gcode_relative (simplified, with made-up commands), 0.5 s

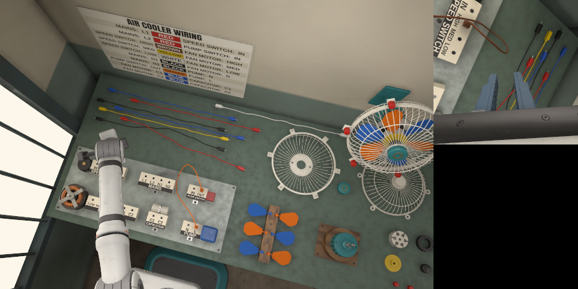R 575 291 161, 29 31 -91, 76 50 42, 22. Base. Camera 359 -116 1255, 26 6 -96, 24 -97 0

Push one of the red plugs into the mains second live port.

G91 G1 X46.1 Y-1.0 Z-3.4 A10.8 B7.1 C-6.9 S21.7
